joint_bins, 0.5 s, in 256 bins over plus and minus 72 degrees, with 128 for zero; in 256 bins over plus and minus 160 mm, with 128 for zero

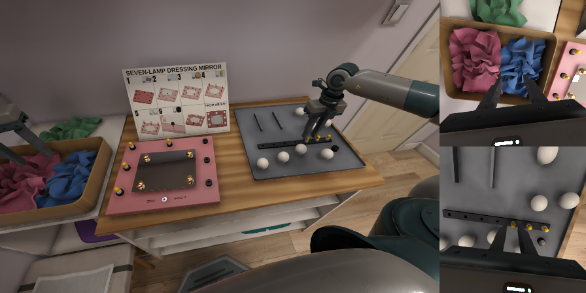R joints 70 81 -75 105 -94 86 -145, 487 -557 54, 0 0 -100, -20 -98 0, 29. L joints 82 57 -71 96 87 -103 44, 611 411 156, 0 0 -100, 12 -99 0, 60. Torso joints 651. Base. Head -19 49. Camera 128 -26 572, 62 -21 -76, -33 -95 0

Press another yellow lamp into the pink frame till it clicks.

125 127 127 127 126 124 128 59 128 128 128 128 128 128 128 119 128 128 128 128 128 128
